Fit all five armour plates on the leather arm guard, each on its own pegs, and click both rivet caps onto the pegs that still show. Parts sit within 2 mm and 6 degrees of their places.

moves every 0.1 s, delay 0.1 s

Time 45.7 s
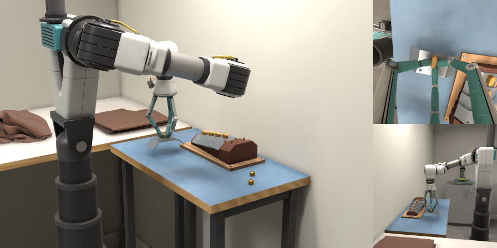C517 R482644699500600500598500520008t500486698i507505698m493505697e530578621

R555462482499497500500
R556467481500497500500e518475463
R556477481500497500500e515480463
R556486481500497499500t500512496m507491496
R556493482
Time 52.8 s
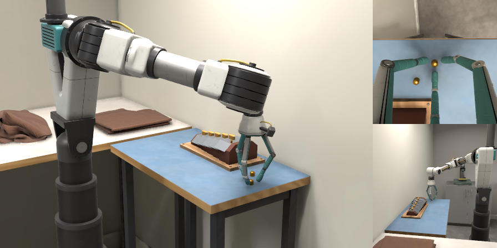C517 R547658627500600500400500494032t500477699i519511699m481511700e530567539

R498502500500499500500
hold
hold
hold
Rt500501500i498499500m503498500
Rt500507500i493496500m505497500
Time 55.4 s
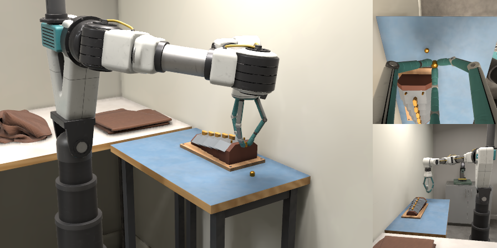C517 R543634645500600500400500494011t500487698i511506698m490505698e538560554

R480500567
R484506553
R488512536
R493511519
hold
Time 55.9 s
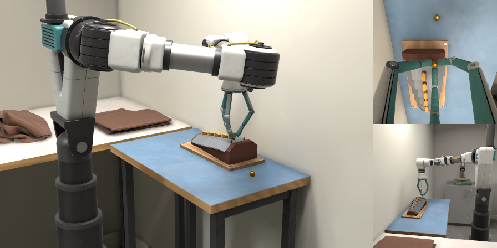C517 R537636669500600499400500494011t500487698i511506698m490505698e542562578

R498502503
hold
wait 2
R498499501
R497500501
hold
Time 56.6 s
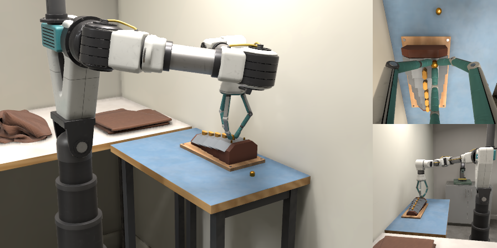C517 R536637671500600500400500494011t500487698i511506698m490505698e542563580

R498501501
R498503500
R498505500
R498506500
R499505500
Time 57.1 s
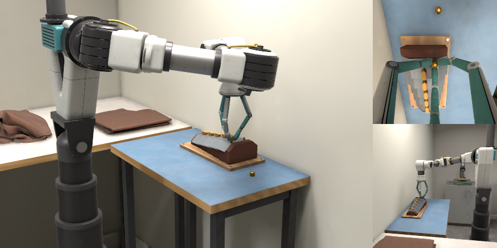C517 R536639671500600500400500494011t500487698i511506698m490505698e541564580

R499504500
hold
hold
hold
Rt500505498i493496498m508497497
R499498501t500502499i498499499m503499499
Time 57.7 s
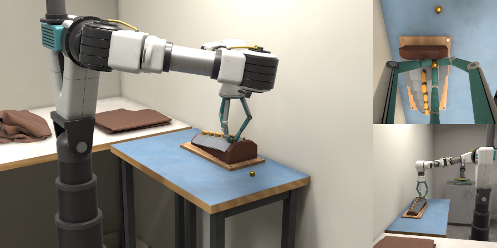C517 R536640671500600500400500494011t500487698i511506698m490505698e541565580

R499497501t500499500i501500500m499500500
R498496501t500499500i501501500m499500500
R498494500t500498500i501501500m498501500
R499492500i501501500
R499489500t500499500
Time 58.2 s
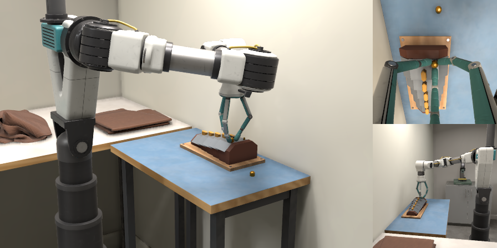C517 R536640671500600500400500494015t500485698i513507699m489507699e541565580

R499488501i502501500m497502500
R499490501t500498501i502501501
Ri502501501m497502501
R499497500t500498501
Ri501501500
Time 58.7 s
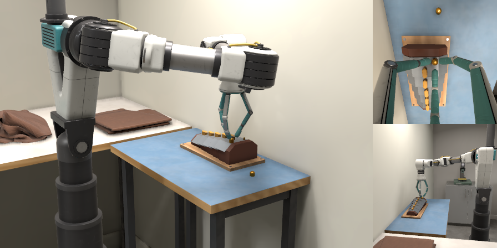C517 R536636671500600500400500494022t500483699i515508699m485509699e542563580

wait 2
Rt500502500i498499500m503498500
R499500500t500505500i496498500m505497500
Ri496498500
Rt500505500i496498500m505497500
R498500500t500505500i496498500m505497500
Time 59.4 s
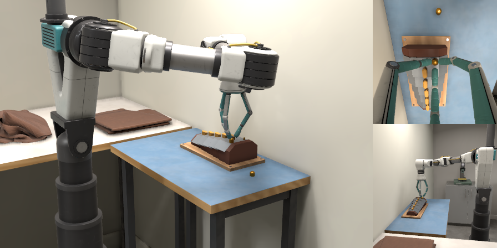C517 R536636671500600500400500494015t500486699i513507699m488507700e542563580

Rt500505500i496498500m505497500
R498500500t500505500i496497500m505497500
Rt500505500i496497500m505497500e500497498
R499500501t500505500i496498500
R499501501i495498500
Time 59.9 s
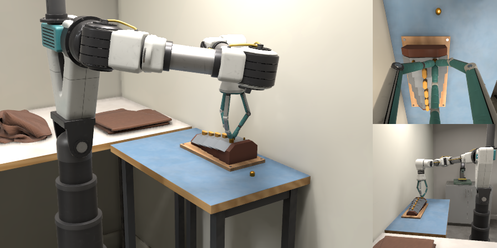C517 R536637671500600500400500494001t500494700i507504700m495503700e541563580

R499505501t500504498i495497498m506496497
R498509500t500509496i490494495m512492494
R498514500m512492495
R499518500
R499521500
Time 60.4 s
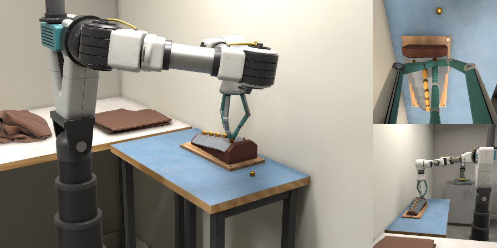C517 R536637671501600500400501494000t500495699i506504699m495504700e541563580

R499523500
R499524500t500508498
R498522499
R498517499
R498511499
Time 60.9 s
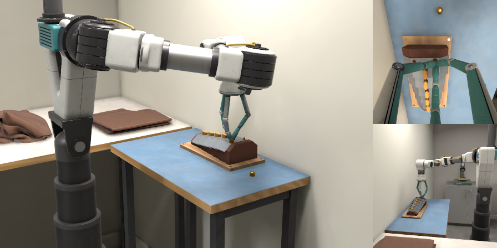C517 R536638671501600501400501494000t500496699i507505699m496505699e541564580

R498505499
R498500499
R498499499
hold
hold
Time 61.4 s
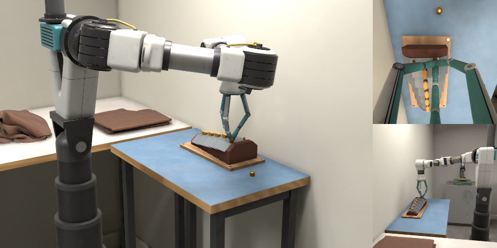C517 R536637671500600500400500494000t500495700i506504699m496504700e541563580

hold
R500493495m511492495
R504487489t500501498i496497498m505496497
R511489477t500490500i507503500m494503499
R517497467t500483500i513508500m486508499
